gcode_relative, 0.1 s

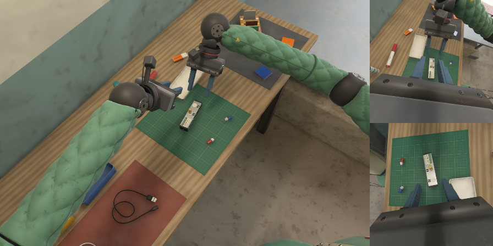R 715 267 80, -44 36 -82, 64 77 0, 52. L 655 358 202, 54 -55 -64, -71 -70 0, 31. Camera 155 405 869, 49 -7 -87, -22 -97 -5

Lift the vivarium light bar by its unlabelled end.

T1 G91 G1 X-1.1 Y0.9 Z-5.0
